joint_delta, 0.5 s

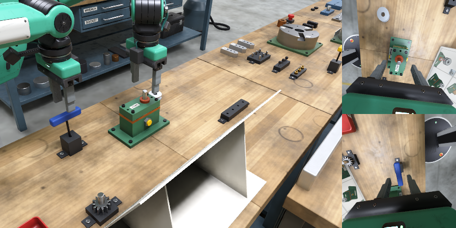R joints 113 25 -97 108 -69 86 4, 492 -35 159, -1 0 -100, -97 23 1, 45. L joints 119 34 -112 95 113 -83 -48, 604 164 155, 0 0 -100, 97 -24 0, 70. Torso joints 533. Camera 985 -468 580, -34 74 -58, 88 46 7

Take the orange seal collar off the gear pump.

R500500500500500500500500 L473502481516474538510480
